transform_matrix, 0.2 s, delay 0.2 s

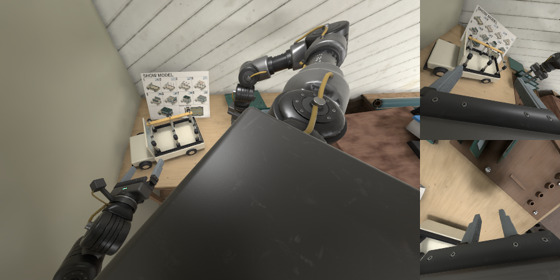R 282 -533 176, 0 0 -100, -100 -7 0, 38. L 386 -69 317, 52 -77 -38, -68 -64 36, 110. Base. Head -52 57. Camera 93 -55 790, 33 -42 -84, -79 -62 0
right matrix: 0.074 -0.997 -0.003 0.282 -0.997 -0.074 0.001 -0.533 -0.001 0.003 -1.000 0.176; gripper: 0.038
left matrix: 0.517 -0.682 0.517 0.386 -0.070 -0.635 -0.769 -0.069 0.853 0.361 -0.376 0.317; gripper: 0.110
base: 0.000 0.000 0.000
head: -0.908 1.003

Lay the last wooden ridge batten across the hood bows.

right matrix: 0.237 -0.971 -0.004 0.201 -0.971 -0.237 0.002 -0.592 -0.003 0.003 -1.000 0.152
left matrix: 0.517 -0.682 0.517 0.386 -0.070 -0.636 -0.769 -0.068 0.853 0.361 -0.376 0.317
head: -0.906 1.002
